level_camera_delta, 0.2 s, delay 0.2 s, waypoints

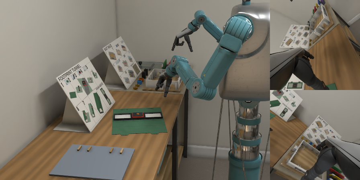R 273 481 2207, 0 100 0, -92 0 38, 72, tips 15 -12 123, 16 105 124, 6 43 75. L 126 656 1933, -34 94 -10, 35 2 -94, 72, tips 15 12 123, 16 -106 124, 6 -44 74. Base. Camera 733, -1 32 95, 100 3 0

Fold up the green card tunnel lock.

R497507489500500500490t500508501i500492501m500501500 L498503494497503496485t500486502i500509502m500500500 B500501500
